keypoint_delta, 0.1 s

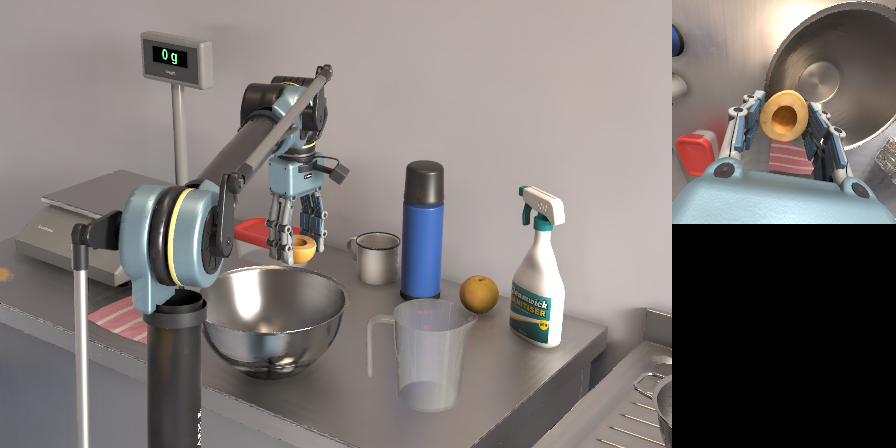R -61 723 1755, 0 100 1, -67 1 -74, 61. Camera 907, 0 36 93, 100 -1 0

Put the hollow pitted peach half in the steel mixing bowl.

R479520455496501495502500502
